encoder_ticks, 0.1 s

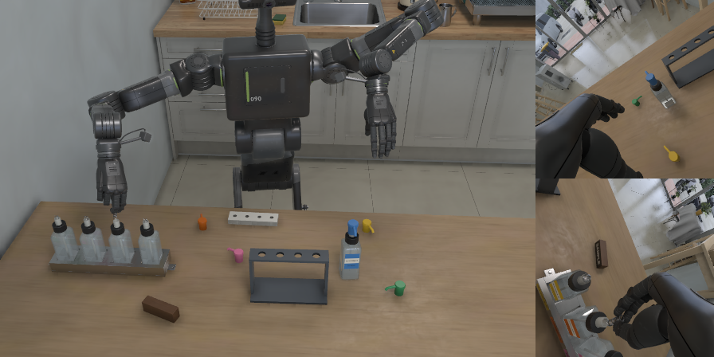R joints 66 66 -48 89 70 -78 -7, 516 -451 1094, -3 -25 -97, 94 33 -12, 3, tips 16 37 124, 24 56 125, 7 54 125, -10 41 59, -21 41 54. L joints -15 124 28 125 90 -55 58, 407 275 1187, 0 0 -100, -100 0 0, 96, tips 15 12 123, 21 -106 124, 4 -106 125, -13 -107 122, -28 -104 102. Torso joints 373. Base. Camera 1732 -91 2014, -82 4 -57, 6 100 -2
2796,2802,1497,3061,2841,1165,1964,3,16,37,124,24,56,125,7,54,125,-10,41,59,-21,41,54,1874,3458,2362,3475,3077,1427,2708,96,15,12,123,21,-106,124,4,-106,125,-13,-107,122,-28,-104,102,373,0,0,2048

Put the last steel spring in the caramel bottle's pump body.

2784,2805,1496,3065,2838,1178,1967,0,17,43,122,23,53,124,6,52,124,-10,41,59,-21,41,54,1874,3458,2362,3475,3077,1427,2708,96,15,12,123,21,-106,124,4,-106,125,-13,-107,122,-28,-104,102,373,0,0,2048
